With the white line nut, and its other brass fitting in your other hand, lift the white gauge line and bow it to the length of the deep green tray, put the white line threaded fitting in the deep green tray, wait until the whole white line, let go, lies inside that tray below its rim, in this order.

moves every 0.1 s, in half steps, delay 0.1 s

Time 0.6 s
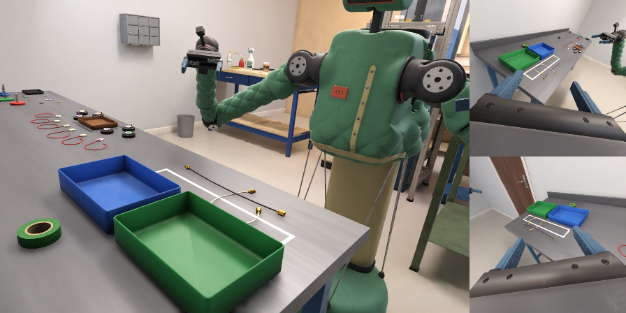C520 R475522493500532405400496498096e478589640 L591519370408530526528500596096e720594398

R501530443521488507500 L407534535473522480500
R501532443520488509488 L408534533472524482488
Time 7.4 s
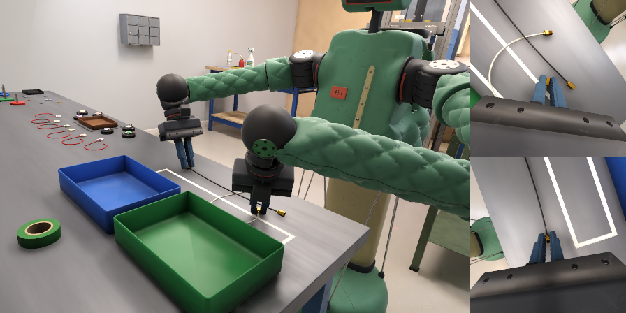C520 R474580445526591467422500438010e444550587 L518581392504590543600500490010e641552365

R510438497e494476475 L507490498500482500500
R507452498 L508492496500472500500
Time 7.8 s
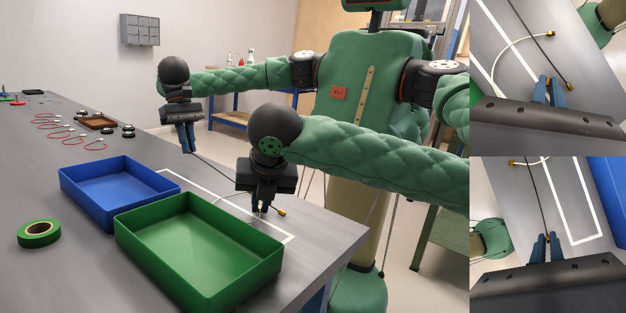C520 R475569444526591467422500438010e443545585 L519580392499590543600500502010e644552364

L506498494502462501500
L507498492500462500500
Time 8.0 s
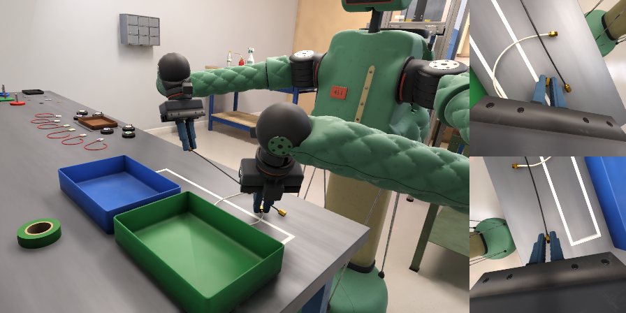C520 R475567444526591467422500438010e443545584 L519580391494590543599500514010e647552364

R501496503 L508496494500464500500
L508496494500462500500
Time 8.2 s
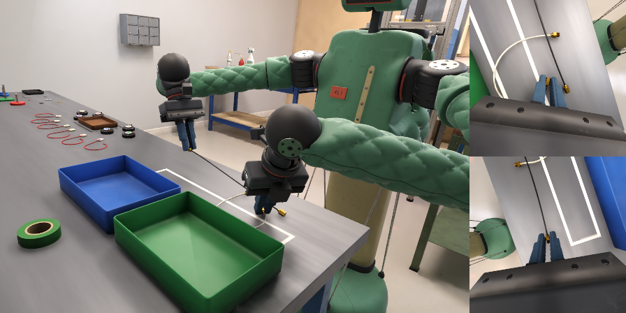C520 R475568444526591467422500438010e443545585 L520580391488590542596500528010e651553364

L506498494499462502500
L506498494499464502500
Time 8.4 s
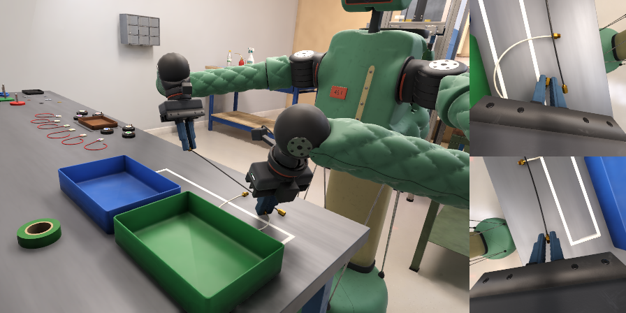C520 R475567444526591467422500438010e443545585 L521580390483590540591500541010e655553363

L506498494500464500500
L506496494500464500500
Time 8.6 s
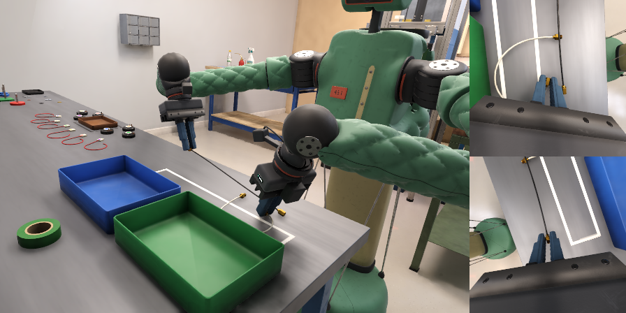C520 R475567444526591467422500438010e443545585 L521580389477590537585500553010e658553363

L506496494500464500500
L508496494500466500500
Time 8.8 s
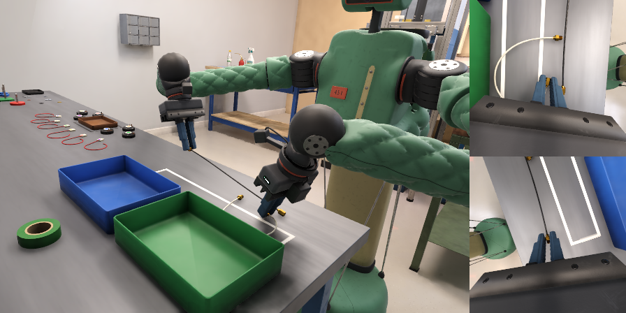C520 R475567444526591467422500438010e443545585 L521580388473590533578500563010e661553363

L506498496500470500500
L506498496500476500500
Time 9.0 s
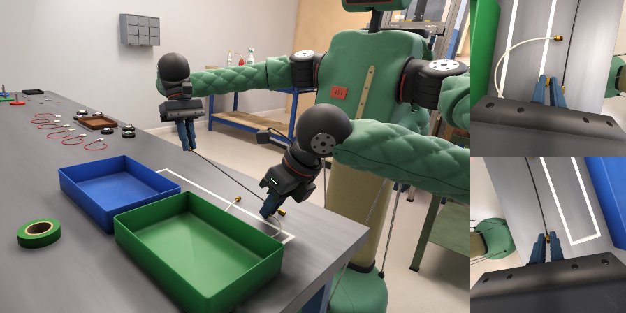C520 R475567444526591467422500438010e443545585 L522580388469590530569500572010e663553363

L505498498500482500500
L503496499
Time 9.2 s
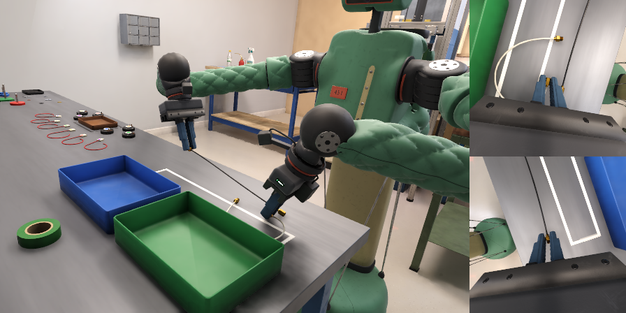C520 R475567444526591467422500438010e443545585 L523580387466590527562500579010e665553363

hold
hold
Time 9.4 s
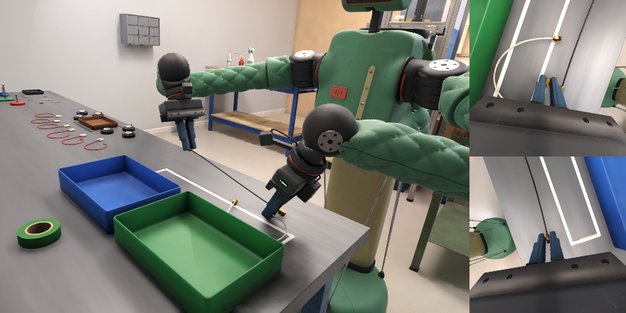C520 R475567444526591467422500438010e443545585 L523580387465590526559500581010e666553363

hold
hold
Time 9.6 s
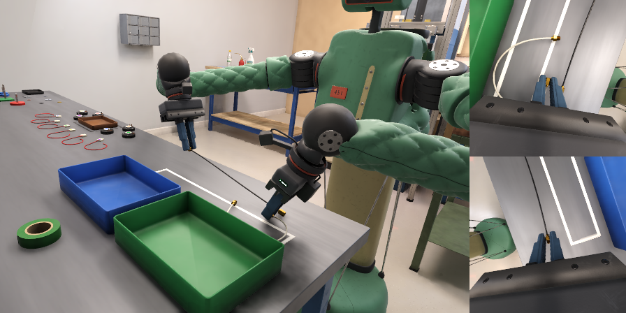C520 R475567444526591467422500438010e443545585 L523580387465590526559500581010e666553363

R501516503
R499536504
R496554505 L502498501500498500500
